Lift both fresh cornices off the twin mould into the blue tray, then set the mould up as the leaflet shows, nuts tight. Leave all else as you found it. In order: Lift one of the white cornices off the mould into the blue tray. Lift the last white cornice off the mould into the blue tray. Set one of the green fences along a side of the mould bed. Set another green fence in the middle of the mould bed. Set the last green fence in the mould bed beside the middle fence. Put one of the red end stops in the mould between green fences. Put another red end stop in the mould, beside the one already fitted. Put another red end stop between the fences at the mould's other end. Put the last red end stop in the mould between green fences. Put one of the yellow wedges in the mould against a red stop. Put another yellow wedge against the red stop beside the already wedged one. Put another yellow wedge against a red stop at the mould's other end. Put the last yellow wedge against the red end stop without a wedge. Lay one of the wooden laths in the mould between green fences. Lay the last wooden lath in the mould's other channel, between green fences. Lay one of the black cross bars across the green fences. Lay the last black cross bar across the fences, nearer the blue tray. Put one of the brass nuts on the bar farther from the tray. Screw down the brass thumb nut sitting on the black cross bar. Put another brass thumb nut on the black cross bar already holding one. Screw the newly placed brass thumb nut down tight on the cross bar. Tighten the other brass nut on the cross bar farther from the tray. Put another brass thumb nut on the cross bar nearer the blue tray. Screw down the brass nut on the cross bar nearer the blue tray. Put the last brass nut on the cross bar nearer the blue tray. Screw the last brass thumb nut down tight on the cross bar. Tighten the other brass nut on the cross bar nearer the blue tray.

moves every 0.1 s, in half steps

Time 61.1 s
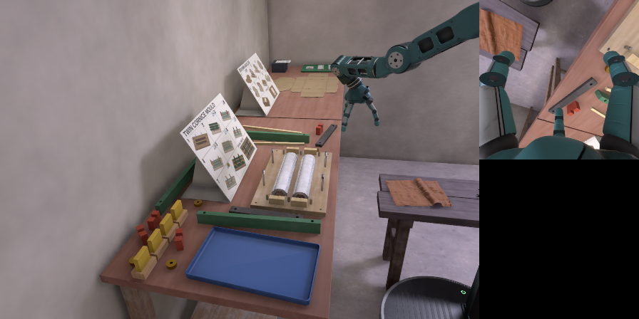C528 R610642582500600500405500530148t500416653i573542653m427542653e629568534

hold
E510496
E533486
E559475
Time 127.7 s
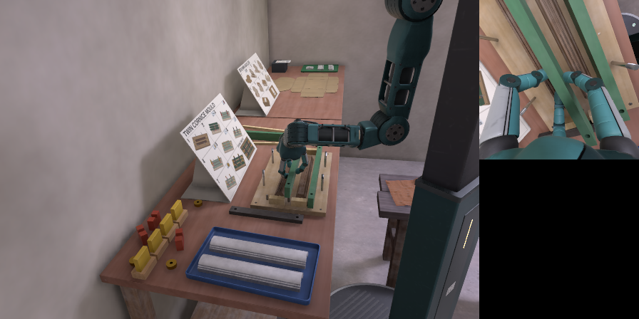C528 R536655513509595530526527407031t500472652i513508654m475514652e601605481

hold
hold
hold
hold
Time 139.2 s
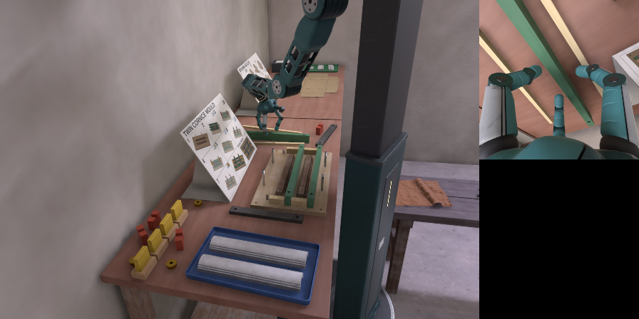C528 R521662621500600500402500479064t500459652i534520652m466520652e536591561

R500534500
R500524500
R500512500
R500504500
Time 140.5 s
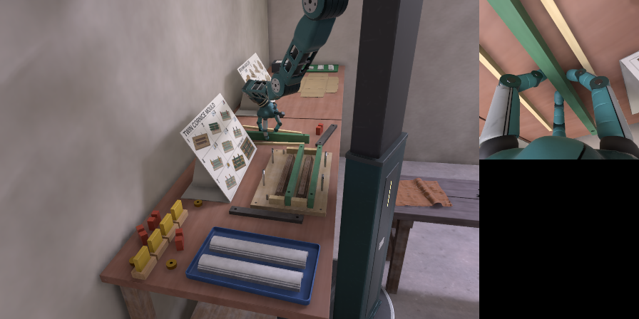C528 R521667621500600500402500479038t500472653i520512655m474515652e535590563

Rt500501499
Rt500499499i491495497
Rt500498499i488493495m501500501
Rt500497499i485492493
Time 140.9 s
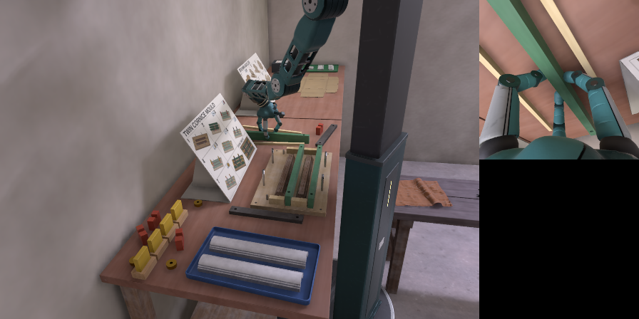C528 R521667621500600500402500479034t500471652i514508654m474515652e535590563

Rt500497500i484491492m502499501
Ri483490490
R500496500t500501501i483490490m504498499
R500490500
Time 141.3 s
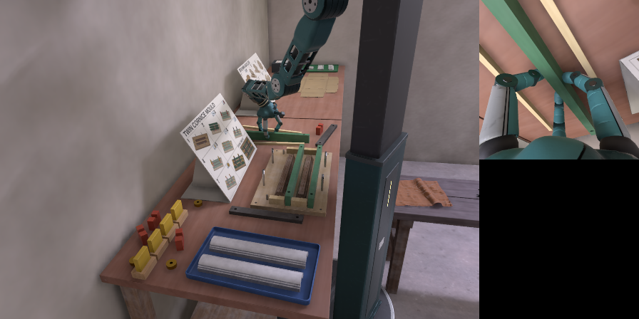C528 R521667621500600500402500479035t500468652i512507654m473515654e536590562

R500472500
R499452498
R500432500
R500420500
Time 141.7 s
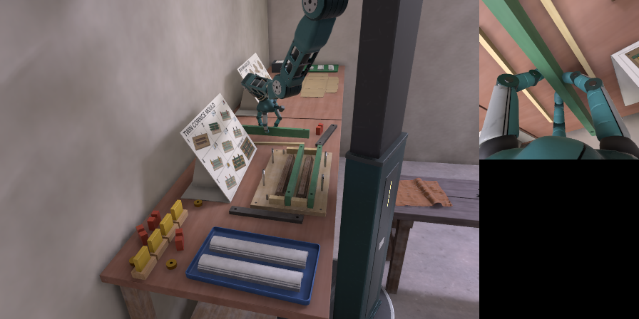C528 R521658621500600500402500479035t500468653i512507654m474515653e537592560

R500418500
R500426500
R500448500
R500468500
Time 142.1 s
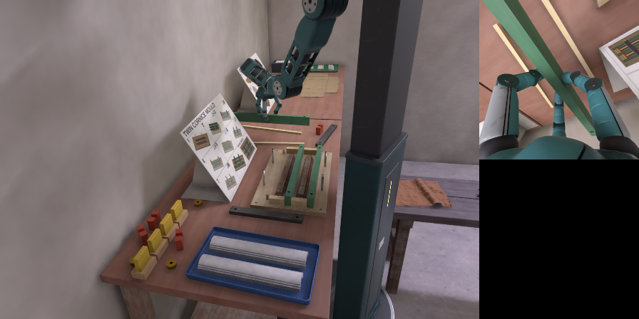C528 R521643621500600501402500479035t500468653i512507654m474515653e537592560

hold
hold
hold
hold
B499500499
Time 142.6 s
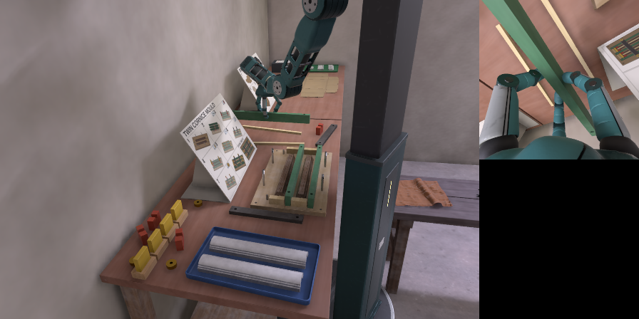C528 R521642621500600500402500479035t500468653i512507654m474515653e537592560

R500498500 B490500490
B475501475
R505496497 B460501459
B453502452
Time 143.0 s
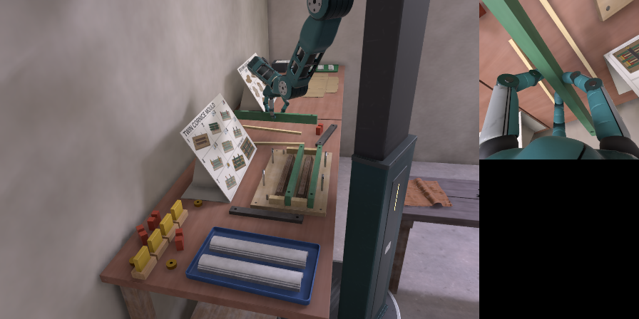C528 R533643619501600500401501485035t500468653i512507654m474515653e546592557

B455502455
R505496497 B467501466
B485500485
R482506509
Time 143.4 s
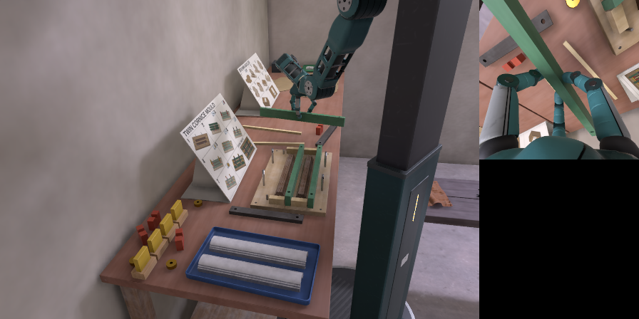C528 R558641611499600501400499495035t500468653i512507654m474515653e562592550

hold
hold
hold
hold
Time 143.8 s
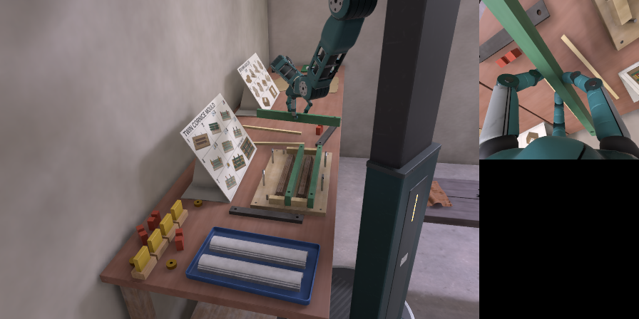C528 R554642613500600500400500495035t500468653i512507654m474515653e561591551

hold
hold
hold
hold
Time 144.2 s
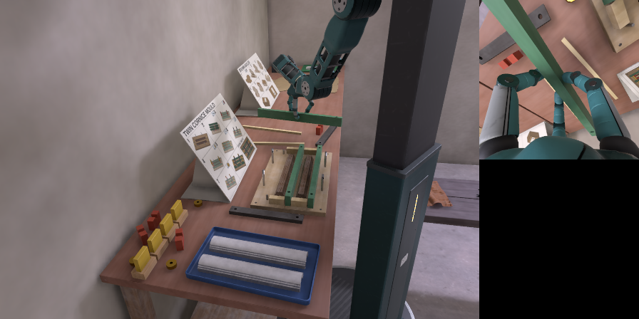C528 R555642613500600500400500495035t500468653i512507654m474515653e561591550

hold
R502496492500496500500
R497496485500492500500
R488496472500482500500
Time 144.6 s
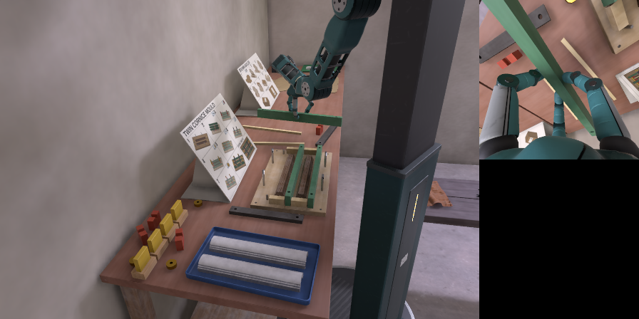C528 R555641611500600500400500492035t500468653i512507654m474515653e561592549

R481496457500474500500
R476494446500466500500
R475494440500462500500
R475494437500460500500
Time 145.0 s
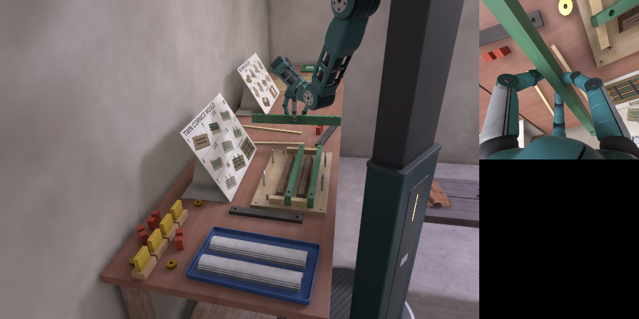C528 R551641603500600500404500474035t500468653i512507654m474515653e562598538

R476494434500460500500
R475494437500460500500
R474496438500460500500
R472496439498460501500
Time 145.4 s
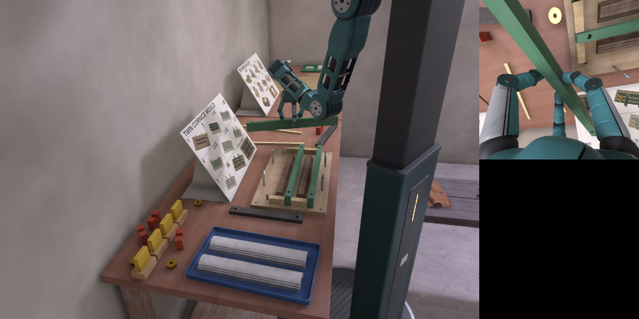C528 R545640588500600501417501444035t500468653i512507654m474515653e566602526

R474498438498460501500
R475498437500460500500
R475500437500460500500
R475500437500460500500
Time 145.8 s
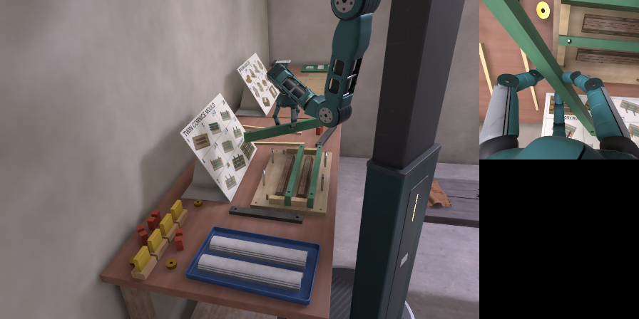C528 R539639575500600501437501423035t500468653i512507654m474515653e571604516

R474500438498462501500
R474502438498462501500
R474502438498460501500
R475504437500460500500
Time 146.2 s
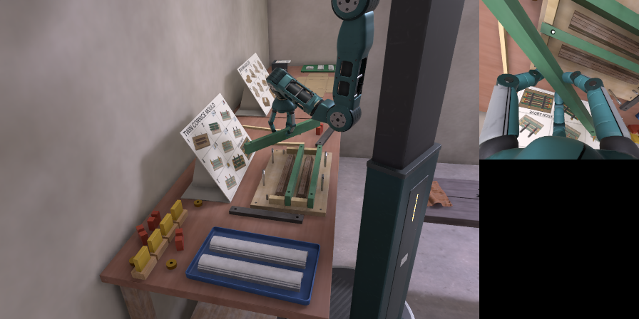C528 R534640562500600500461500408035t500468653i512507654m474515653e577605509

R474504438500460500500
R475506437498460501500
R474506438498460501500
R474506438498460501500
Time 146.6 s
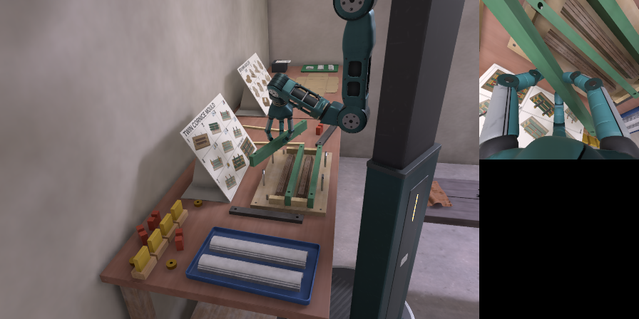C528 R529641549500600501489501401035t500468653i512507654m474515653e583604506

R475506440500462500500
R477508441500462500500
R477514443498464501500
R481528457498472501500
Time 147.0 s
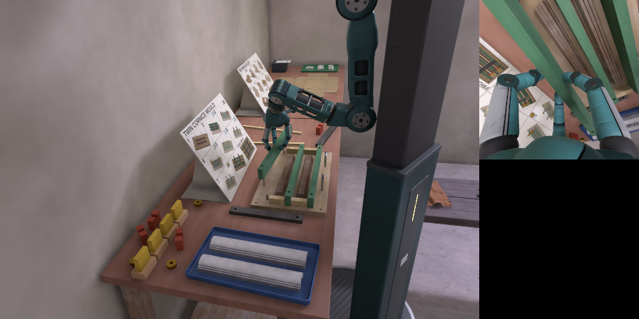C528 R524642539500600501513501401035t500468653i512507654m474515653e588604506

R488542472498482501500
R494550487
R498550497
R500538500500500500500
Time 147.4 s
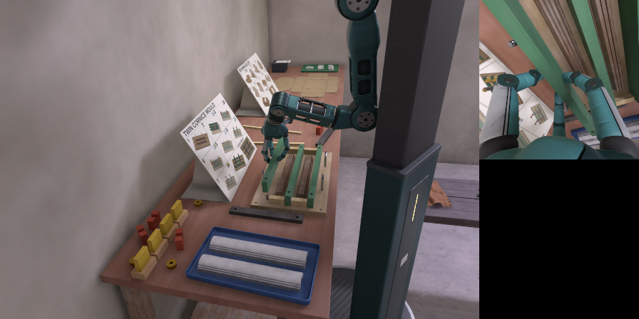C528 R522651533500600500524500403035t500468653i512507654m474515653e591604506

R501522502
R500508500
hold
hold
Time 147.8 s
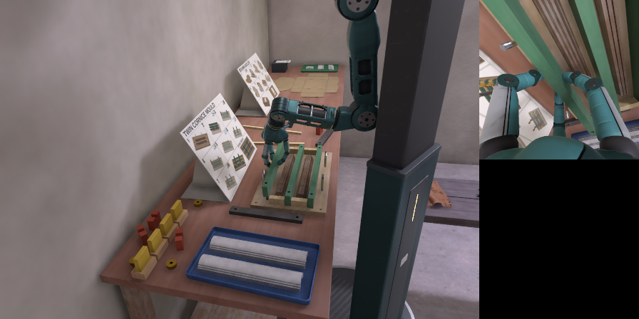C528 R522656533500600500524500403035t500468653i512507654m474515653e591604506

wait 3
R502500499501500504500
R504502499503502508500
R506504498503502508500
R504508499503502505500
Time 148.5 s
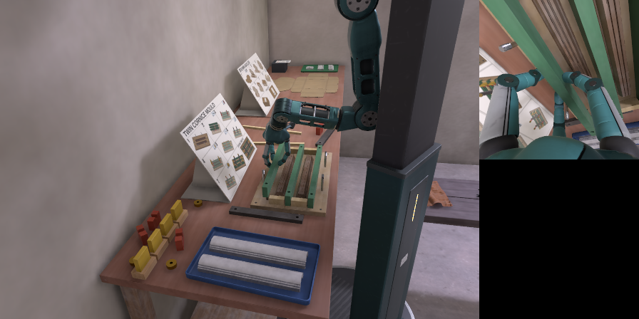C528 R522656533497600502523502403035t500468653i512507654m474515653e594603506

R502512499502500503500
R500518500
R500522500
R500520500
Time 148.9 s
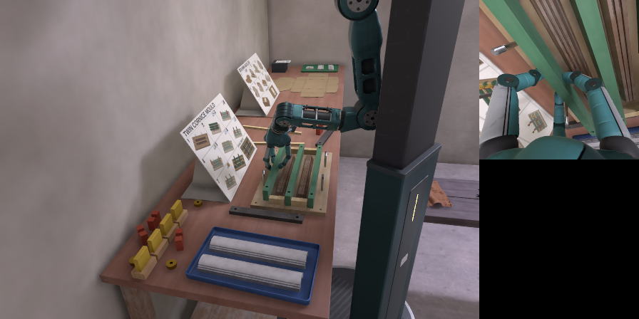C528 R523660533495600503523504403035t500468653i512507654m474515653e595603506

R498516501
R498510501
hold
R500500500
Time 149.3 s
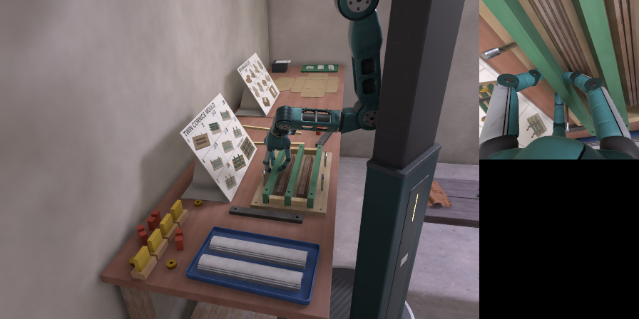C528 R522662533495600503523504403035t500468653i512507654m474515653e595603506

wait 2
Rt500488500i508505500m488507500
Rt500481499i508505499
Rt500481499m488507499
Rt500494499i506504500m493504499
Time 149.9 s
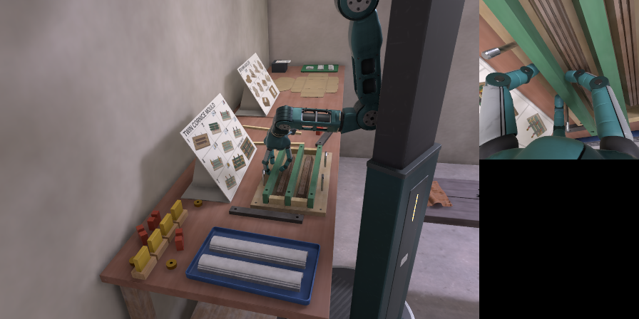C528 R522662533495600503523504403054t500455653i517510653m465520654e595603506

Rt500505500i501501500m500500499
Rt500509500i499499500m503498500
Rt500507500
Rt500504500
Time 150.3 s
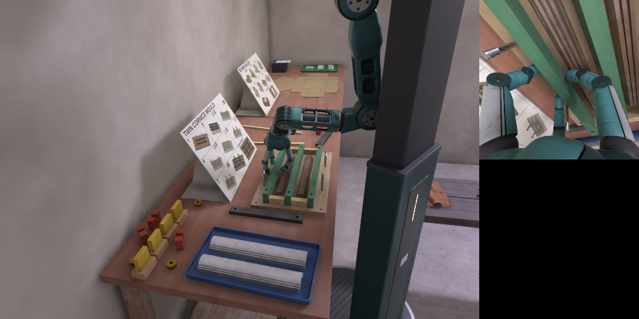C528 R522662533495600503523504403055t500457652i519511653m464521653e595603506

hold
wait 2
R500498500
R500492500
R500480500
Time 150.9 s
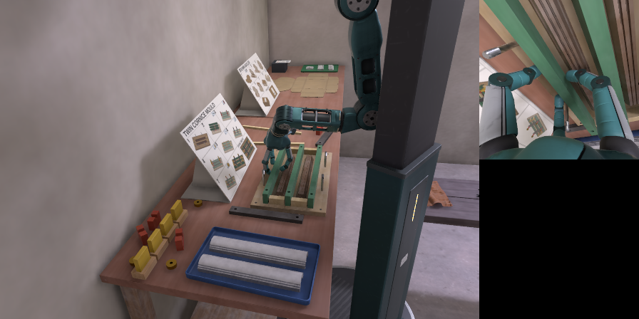C528 R522662533495600503523504403052t500459652i519511653m465520653e595603506

R500468500
R500458500
R500454500
R502456503500502500500
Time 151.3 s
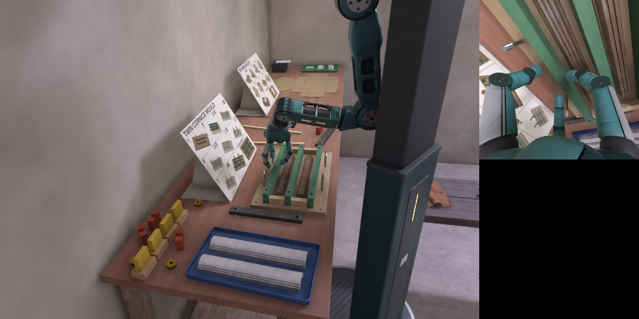C528 R523654533495600503523504403052t500459652i519511653m465520653e595603506

R508462512500506500500
R517474529498514501500
R529486548498520501500
R542496568497528499500
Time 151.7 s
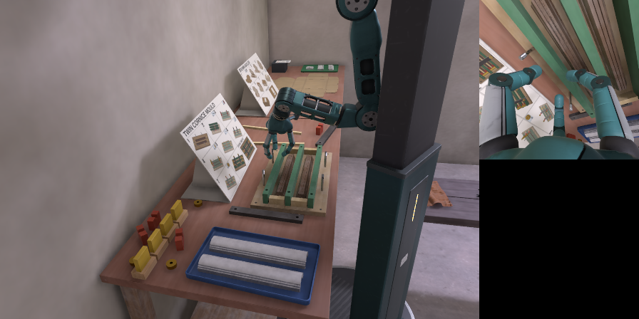C528 R526648539494600502514503401052t500459652i519511653m465520653e595603504

R551500581499534498500
R557502590499536498500
R559502593499536498500
R557504594499534498500
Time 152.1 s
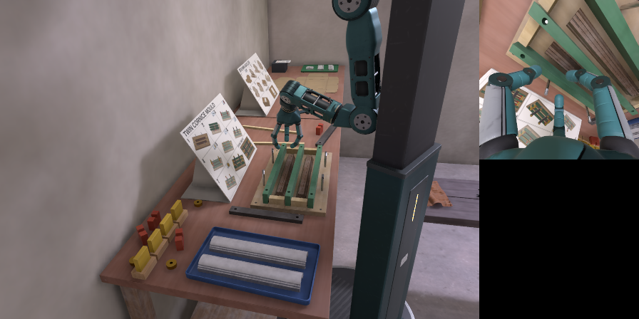C528 R536648554495600502493501400052t500459652i519511653m465520653e590603499

R559504593499532498500
R560506595501528497500
R560506595501526497500
R558508596501522497500
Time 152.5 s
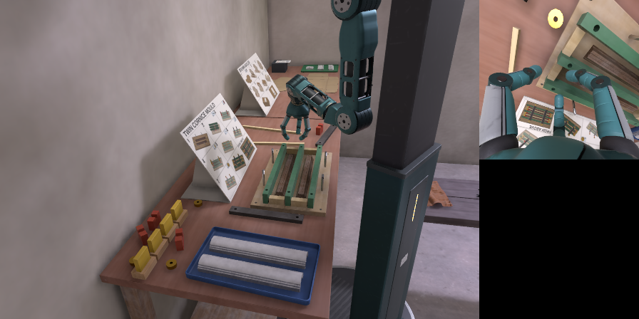C528 R549649576496600501469500405052t500459652i519511653m465520653e581604504

R558508596501520497500
R558510596501516497500
R557510594501514497500
R557512594501512497500
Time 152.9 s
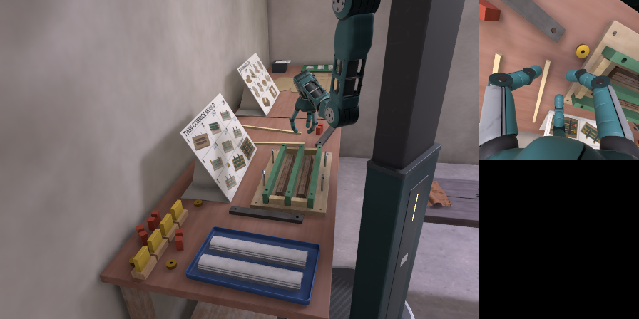C528 R562651595497600501458499409052t500459652i519511653m465520653e575604517

R557512594501510497500
R559514593501508497500
R559514593501506497500
R558516591
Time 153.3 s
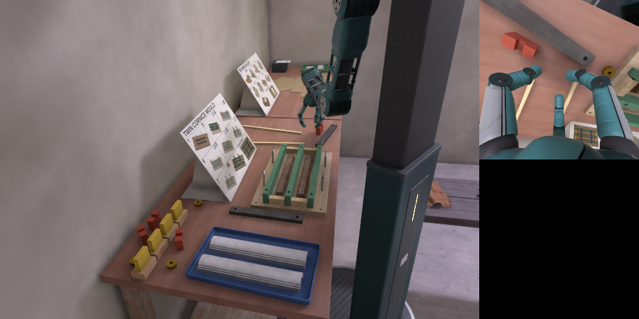C528 R574654615499600500452499412052t500459652i519511653m465520653e575601534

R558516591501502497500
R553514585
R547512575
R531508551
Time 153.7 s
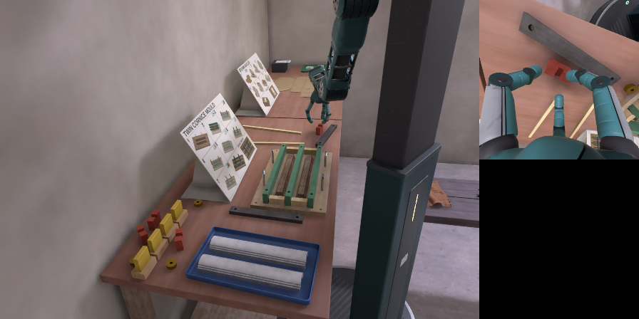C528 R585657632500600499452499412052t500459652i519511653m465520653e577593551

R516504528
R505502511
hold
hold
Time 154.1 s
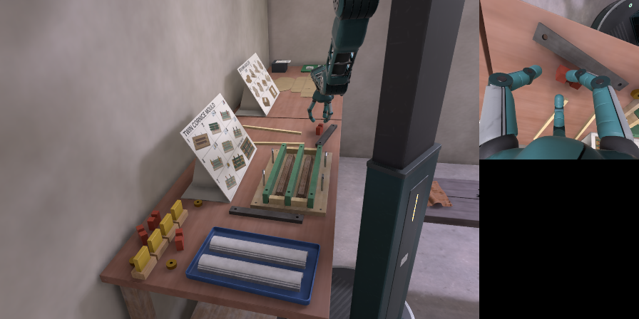C528 R587658636500600500452500412052t500459652i519511653m465520653e578590555

hold
hold
Rt500477500i503502500m512493500
Rt500480501
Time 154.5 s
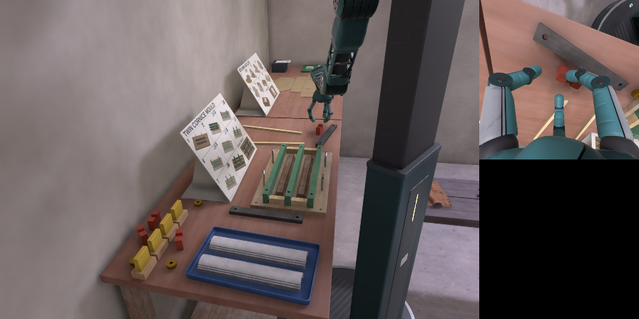C528 R587658636500600500452500412054t500455653i519511653m466519653e578591555

Rt500472498m512493500
Rt500472494
Rt500472493
Rt500477493
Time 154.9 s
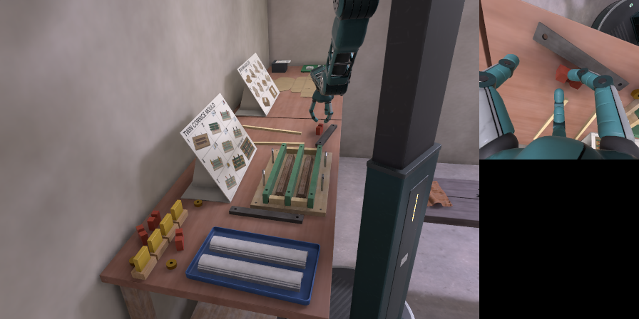C528 R587658636500600500452500412072t500419649i522513653m478513653e578591555

Rt500484495
Rt500488495
Rt500489496
Rt500490496
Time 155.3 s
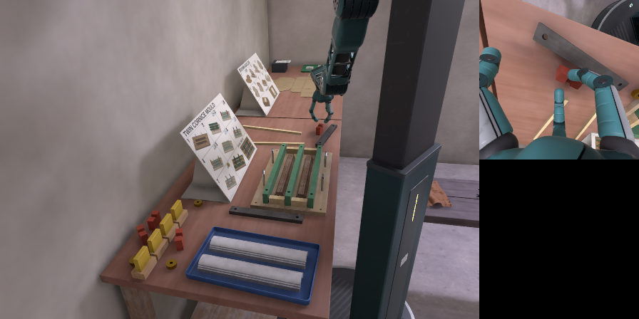C528 R587658636500600500452500412084t500400642i522513653m478513653e578591555

Rt500491496
Rt500491494
Rt500490493
Rt500491493
